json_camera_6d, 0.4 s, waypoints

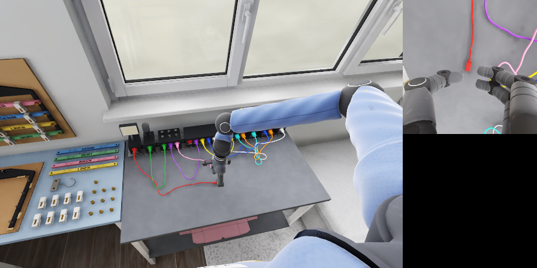R 83 220 1008, -2 67 75, -9 -74 66, 24, tips 0 -24 159, 15 23 160, -15 23 160. Base. Head -16 49. Camera 960, 4 -66 -75
{"arm": {"position": [0.083, 0.220, 1.008], "rotation": [-0.996, 0.057, -0.074, -0.092, -0.744, 0.662], "gripper": 0.024, "thumb": [0.000, -0.024, 0.159], "index": [0.015, 0.023, 0.160], "middle": [-0.015, 0.023, 0.160]}, "base": [0.000, 0.000, 0.000], "head": [-0.284, 0.851]}

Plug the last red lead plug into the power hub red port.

{"arm": {"position": [0.070, 0.266, 1.053], "rotation": [-0.998, 0.027, -0.055, -0.056, -0.745, 0.665], "gripper": 0.024, "thumb": [0.000, -0.024, 0.159], "index": [0.015, 0.023, 0.160], "middle": [-0.015, 0.022, 0.160]}, "base": [0.000, 0.000, 0.001], "head": [-0.284, 0.851]}
